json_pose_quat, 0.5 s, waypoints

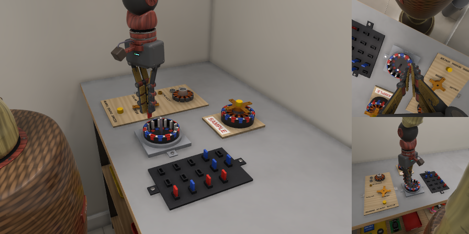R 370 220 94, 1 -2 -100, -68 73 -2, 4. Camera 335 -479 471, 13 85 -51, 99 -16 -1
{"arm": {"position": [0.370, 0.220, 0.094], "rotation": [0.003, -0.366, 0.931, -0.012], "gripper": 0.004}}

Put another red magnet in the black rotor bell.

{"arm": {"position": [0.369, 0.224, 0.079], "rotation": [0.003, -0.353, 0.936, -0.009], "gripper": 0.000}}
